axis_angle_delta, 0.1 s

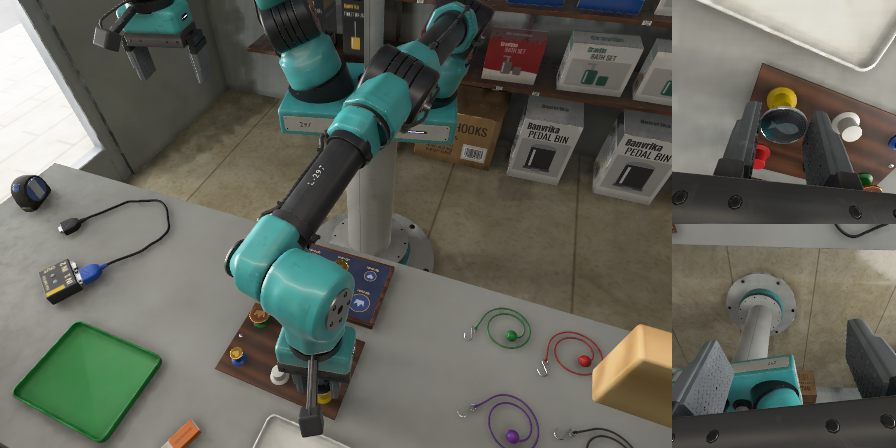R 494 -270 316, 0 0 -100, 0 -100 0, 94. L 866 40 58, 11 0 -99, -1 -100 0, 37. Camera 1085 135 641, -65 -16 -74, -19 98 -5

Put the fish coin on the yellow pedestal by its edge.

right position: 0.0 0.0 0.0
left position: 0.0 0.0 -0.4; gripper: 3.3
